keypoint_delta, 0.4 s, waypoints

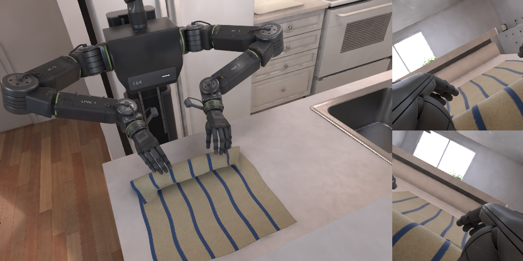R -141 577 616, 44 85 -28, 32 -44 -84, 78, tips 13 -5 105, 18 85 105, 3 85 105, -11 85 103, -23 84 88. L 3 578 670, -13 85 -50, -32 44 84, 77, tips 13 4 105, 18 -85 105, 3 -86 105, -11 -85 102, -23 -84 88. Base. Camera 643, -5 60 80, 100 8 0

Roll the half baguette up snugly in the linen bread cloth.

R499543503519489456507475487t500505500i500497500m500494500r500496500l500497501 L499543503515488455503474486t500495500i500506500m500506500r500505500l500503502 B500500500
